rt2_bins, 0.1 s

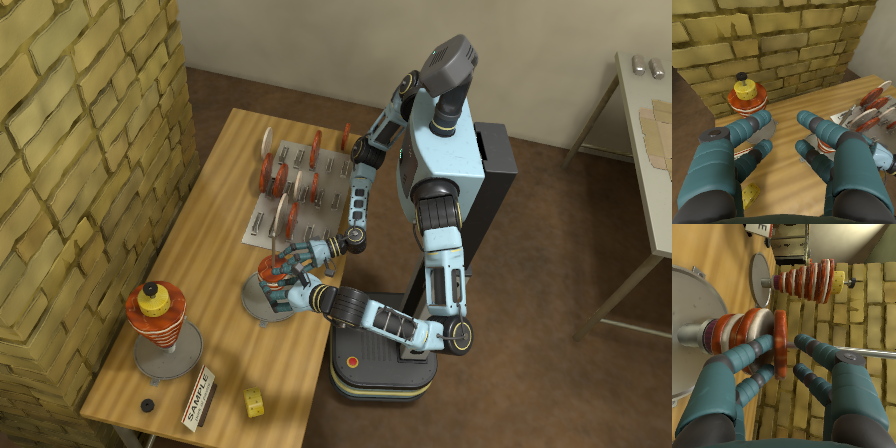R 429 146 167, 93 31 -19, 18 8 98, 20, tips 19 -18 130, 19 18 131, -19 18 131, -19 -18 131. L 451 387 441, 72 -49 -48, -57 -83 0, 26, tips 19 21 131, 19 -21 131, -19 -21 131, -19 21 131. Base. Camera 421 1056 1531, -8 -61 -78, -99 0 10

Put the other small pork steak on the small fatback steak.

0 128 128 128 128 128 128 203 128 128 128 128 128 128 128 128 128 128 128 128 128 128 128 128 128 128 196 128 128 128 128 128 128 128 128 128 128 128 128 128 128 128
